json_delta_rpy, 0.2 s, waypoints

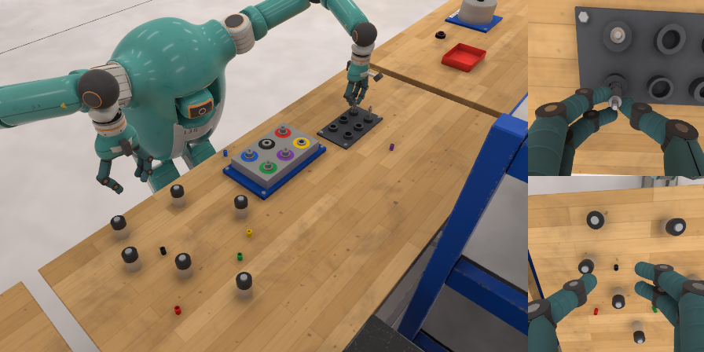R 379 -367 1070, -1 0 -100, -3 100 0, 40, tips 0 -29 146, 12 28 146, -12 28 146. L 432 432 921, -1 0 -100, 3 -100 0, 3, tips 0 11 144, 12 -13 147, -12 -5 144. Base. Camera 1052 -603 1700, -52 50 -70, 71 71 -2

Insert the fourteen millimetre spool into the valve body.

{"right": {"position": {"x": 0.0, "y": -0.1, "z": 0.0}, "thumb": {"thumb_x": 0.0, "thumb_y": 0.9, "thumb_z": 0.0}, "index": {"index_x": 0.0, "index_y": 0.1, "index_z": -0.1}, "middle": {"middle_x": 0.0, "middle_y": 0.1, "middle_z": -0.1}}, "left": {"position": {"x": 0.1, "y": -3.0, "z": 16.0}, "rotation": {"roll": 0.2, "pitch": -0.2, "yaw": -0.2}, "grip": 0.00, "thumb": {"thumb_x": 0.0, "thumb_y": -5.8, "thumb_z": -2.3}, "index": {"index_x": 0.0, "index_y": 8.3, "index_z": -3.1}, "middle": {"middle_x": 0.0, "middle_y": 0.7, "middle_z": -0.6}}, "base": {"forward": -0.4, "left": 0.5, "turn_left": 0.0}}
